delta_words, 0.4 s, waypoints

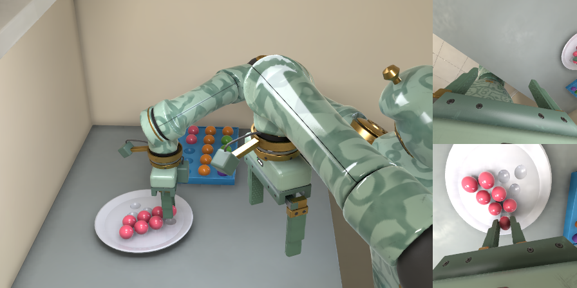R -111 763 958, 0 100 1, 6 -1 100, 23. L 74 531 637, 0 100 0, -36 0 93, 110. Base. Camera 813, -1 53 85, 100 1 0

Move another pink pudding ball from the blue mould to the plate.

R right 1 down 19 tipaway 0 open 13 L right 0 B500500500
